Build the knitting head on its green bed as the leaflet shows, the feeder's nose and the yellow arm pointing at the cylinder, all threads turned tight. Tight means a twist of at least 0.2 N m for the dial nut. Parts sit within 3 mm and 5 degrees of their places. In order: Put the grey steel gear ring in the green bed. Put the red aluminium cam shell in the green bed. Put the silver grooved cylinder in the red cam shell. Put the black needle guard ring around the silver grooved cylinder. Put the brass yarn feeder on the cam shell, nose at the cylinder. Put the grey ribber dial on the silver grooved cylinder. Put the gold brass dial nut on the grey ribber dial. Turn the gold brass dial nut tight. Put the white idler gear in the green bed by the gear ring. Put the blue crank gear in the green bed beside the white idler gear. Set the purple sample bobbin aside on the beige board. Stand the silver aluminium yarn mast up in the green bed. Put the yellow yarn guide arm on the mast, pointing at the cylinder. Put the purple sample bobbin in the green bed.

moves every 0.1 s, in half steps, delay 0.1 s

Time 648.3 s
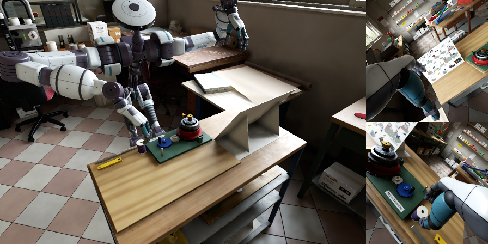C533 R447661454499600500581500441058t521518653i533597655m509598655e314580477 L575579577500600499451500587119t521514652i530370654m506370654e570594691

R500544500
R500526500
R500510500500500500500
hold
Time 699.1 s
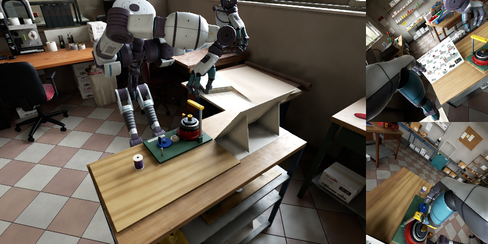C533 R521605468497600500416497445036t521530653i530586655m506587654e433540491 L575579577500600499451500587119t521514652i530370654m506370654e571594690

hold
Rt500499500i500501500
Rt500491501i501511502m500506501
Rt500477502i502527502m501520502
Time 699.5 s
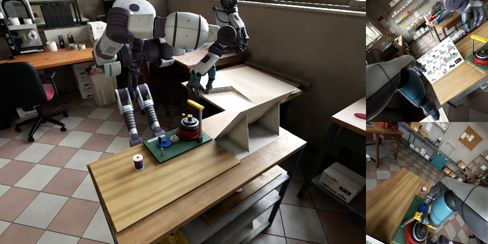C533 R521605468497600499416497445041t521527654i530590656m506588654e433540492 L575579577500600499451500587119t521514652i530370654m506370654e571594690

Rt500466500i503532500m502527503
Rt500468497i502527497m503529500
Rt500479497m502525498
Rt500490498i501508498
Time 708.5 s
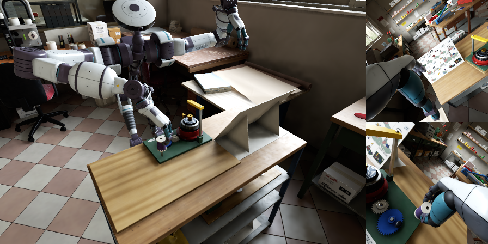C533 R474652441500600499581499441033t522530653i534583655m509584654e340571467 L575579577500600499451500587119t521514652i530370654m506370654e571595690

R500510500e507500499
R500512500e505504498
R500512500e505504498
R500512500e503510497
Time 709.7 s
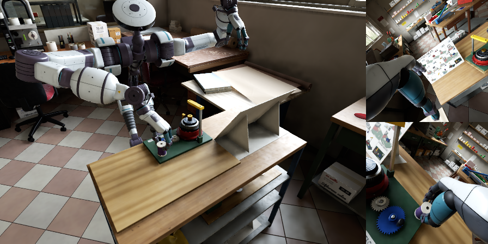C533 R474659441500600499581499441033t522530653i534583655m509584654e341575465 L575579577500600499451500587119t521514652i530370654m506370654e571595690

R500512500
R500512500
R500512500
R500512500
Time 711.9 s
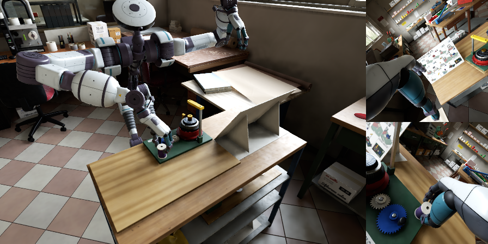C533 R474663441500600499581499441040t522527653i534587655m509588655e342576465 L575579577500600499451500587119t521514652i530370654m506370654e571594690

Rt500499500m500502500
R500496500
R500480500
R499460502
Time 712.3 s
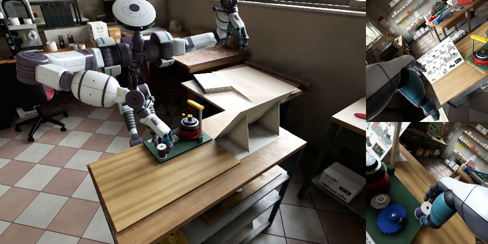C533 R474663441500600499581499441047t522524653i534592655m509592655e341576465 L575579577500600499451500587119t521514652i530370654m506370654e571595690

R499436502
R499424502
R500414500e494460513
R500416500
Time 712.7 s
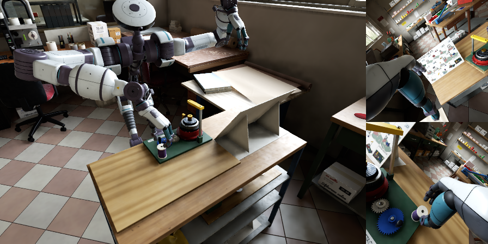C533 R474649442500600499581499441047t522524653i534592655m509592655e339570467 L575579577500600499451500587119t521514652i530370654m506370654e571595690

R500428500
R500446500
R500470500
hold
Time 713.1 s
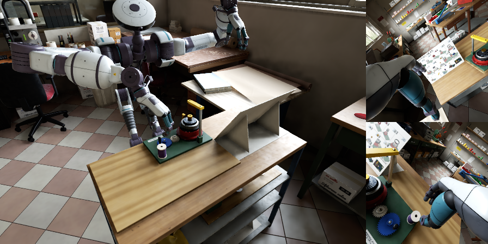C533 R474636442500600499581499441047t522524653i534592655m509592655e338566469 L575579577500600499451500587119t521514652i530370654m506370654e571595690

hold
hold
hold
hold
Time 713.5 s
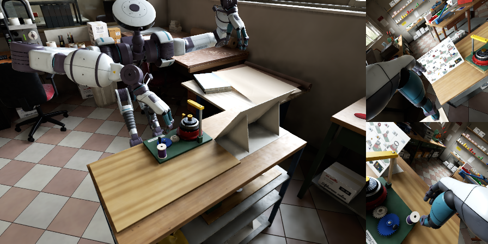C533 R474635442500600499581499441047t522524653i534592655m509592655e338566469 L575579577500600499451500587119t521514652i530370654m506370654e571595690

hold
hold
hold
hold
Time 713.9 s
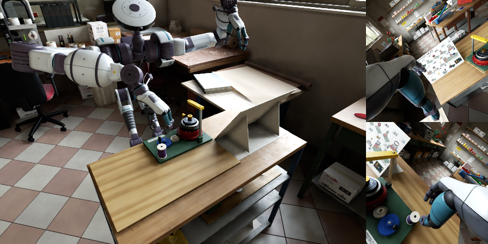C533 R474635442500600499581499441047t522524653i534592655m509592655e338566469 L575579577500600499451500587119t521514652i530370654m506370654e571595690

done
